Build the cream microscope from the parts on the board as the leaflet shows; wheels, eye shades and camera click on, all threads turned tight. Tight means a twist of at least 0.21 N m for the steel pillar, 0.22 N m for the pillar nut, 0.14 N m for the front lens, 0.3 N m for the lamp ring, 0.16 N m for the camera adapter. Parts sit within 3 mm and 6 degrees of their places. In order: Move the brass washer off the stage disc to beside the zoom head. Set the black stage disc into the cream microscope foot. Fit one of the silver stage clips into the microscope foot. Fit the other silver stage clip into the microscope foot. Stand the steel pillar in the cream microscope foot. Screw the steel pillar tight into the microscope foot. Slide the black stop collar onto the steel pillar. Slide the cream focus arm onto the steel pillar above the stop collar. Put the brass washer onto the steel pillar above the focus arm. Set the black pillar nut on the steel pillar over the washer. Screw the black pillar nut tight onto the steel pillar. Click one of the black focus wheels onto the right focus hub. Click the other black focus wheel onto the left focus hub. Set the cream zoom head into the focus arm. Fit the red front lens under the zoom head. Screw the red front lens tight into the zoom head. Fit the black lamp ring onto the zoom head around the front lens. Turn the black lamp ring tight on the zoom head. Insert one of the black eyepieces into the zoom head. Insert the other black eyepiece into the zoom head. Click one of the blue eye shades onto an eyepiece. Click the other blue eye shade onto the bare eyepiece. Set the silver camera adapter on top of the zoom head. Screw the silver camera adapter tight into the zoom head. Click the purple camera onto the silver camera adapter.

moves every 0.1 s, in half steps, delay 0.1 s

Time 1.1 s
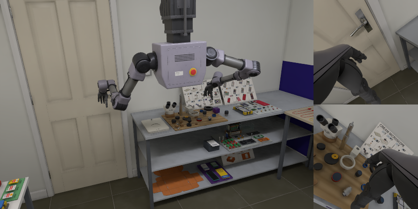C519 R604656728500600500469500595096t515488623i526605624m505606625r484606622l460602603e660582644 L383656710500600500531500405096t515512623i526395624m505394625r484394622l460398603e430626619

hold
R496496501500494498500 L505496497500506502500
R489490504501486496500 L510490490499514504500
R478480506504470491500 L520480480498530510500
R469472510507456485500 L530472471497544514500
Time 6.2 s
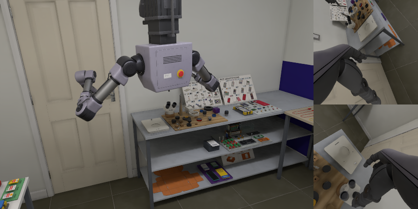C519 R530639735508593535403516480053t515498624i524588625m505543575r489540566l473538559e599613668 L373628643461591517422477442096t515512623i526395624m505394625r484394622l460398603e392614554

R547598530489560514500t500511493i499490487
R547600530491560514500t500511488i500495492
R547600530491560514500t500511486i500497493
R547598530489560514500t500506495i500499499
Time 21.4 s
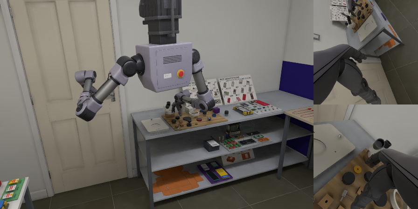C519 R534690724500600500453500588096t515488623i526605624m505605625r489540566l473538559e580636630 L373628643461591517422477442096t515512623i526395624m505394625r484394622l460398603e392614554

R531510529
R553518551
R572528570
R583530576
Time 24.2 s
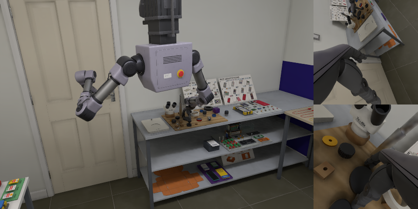C519 R558711747500600501453499588096t515491624i526602625m505602625r489540566l473538559e582631652 L373628643461591517422477442096t515512623i526395624m505394625r484394622l460398603e392614554

R500506498
R500500500
R500500498
hold
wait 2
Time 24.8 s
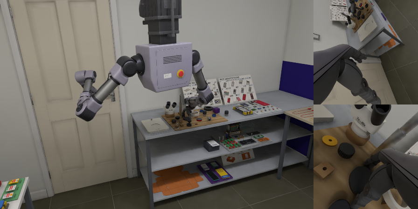C519 R558711747500600501453499588096t515491624i526602625m505602625r489540566l473538559e582631652 L373628643461591517422477442096t515512623i526395624m505394625r484394622l460398603e392614554

hold
Rt500502500i500499500m500499500
Rt500506500i500495500m500495500
Rt500506500i500495500
Rt500506500i500495500m500495500
Rt500506500i500495500m500494500
Rt500506500i500495500
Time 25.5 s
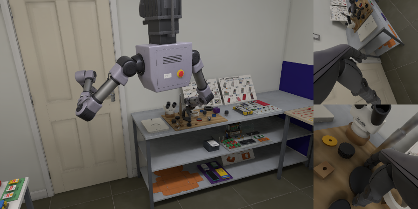C519 R558711747500600501453499588084t515498624i525596625m505598625r489540566l473538559e582631652 L373628643461591517422477442096t515512623i526395624m505394625r484394622l460398603e392614554

Rt500506500i500495500m500494500
Rt500506500i500495500m500494500
Rt500501500i500501500
Rt500504500i500499500m500499500
Rt500512501i500496501m500496501r500500498l500500499
Rt501519500i499491500m500493500r500500497l500500497
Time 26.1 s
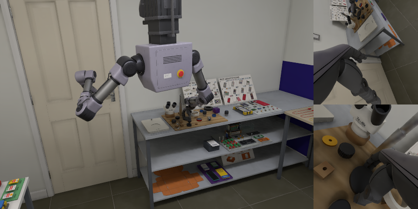C519 R558711747500600501453499588076t515502624i525592625m505593625r489540566l473538559e582631652 L373628643461591517422477442096t515512623i526395624m505394625r484394622l460398603e392614554

Rt501520500i499491501m500491500
Ri499490500r500500497
Rm500490499r500500497l500500498
Rl500500498
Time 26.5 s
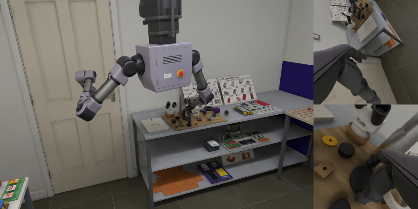C519 R558711747500600501453500588073t515504624i525591625m505593625r489540562l473538556e582631652 L373628643461591517422477442096t515512623i526395624m505394625r484394622l460398603e392614554

Rt501519499r500500497l500500498
R500500498m500491500l500501498
R500488498
R498472500r500501498l500501498
R481452494500492500500
